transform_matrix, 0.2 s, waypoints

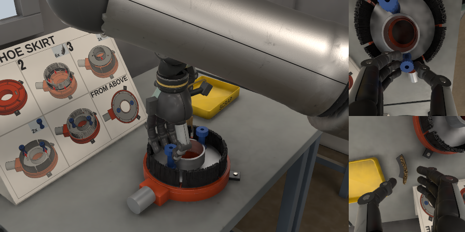R 540 -128 98, 0 8 -100, 21 98 8, 43, tips 0 -31 145, 23 28 146, 0 30 147, -23 29 146. L 447 81 100, 3 -1 -100, -87 50 -3, 24, tips 0 22 146, 23 -20 146, 0 -20 147, -23 -18 146. Base. Camera 121 671 593, 40 -75 -53, -88 -48 0
right matrix: -0.978 0.208 0.003 0.540 0.208 0.975 0.078 -0.128 0.013 0.076 -0.997 0.098; gripper: 0.043; thumb: 0.000 -0.031 0.145; index: 0.023 0.028 0.146; middle: 0.000 0.030 0.147; ring: -0.023 0.029 0.146
left matrix: -0.497 -0.867 0.030 0.447 -0.867 0.497 -0.014 0.081 -0.003 -0.033 -0.999 0.100; gripper: 0.024; thumb: 0.000 0.022 0.146; index: 0.023 -0.020 0.146; middle: 0.000 -0.020 0.147; ring: -0.023 -0.018 0.146
base: 0.000 0.000 0.000

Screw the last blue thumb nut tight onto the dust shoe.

right matrix: -0.978 0.208 0.003 0.540 0.208 0.975 0.077 -0.128 0.014 0.076 -0.997 0.098; index: 0.023 0.029 0.147; ring: -0.023 0.028 0.147
left matrix: -0.459 -0.888 0.022 0.448 -0.888 0.459 -0.017 0.082 0.004 -0.027 -1.000 0.094; gripper: 0.009; thumb: 0.000 0.021 0.145; middle: 0.000 -0.017 0.146
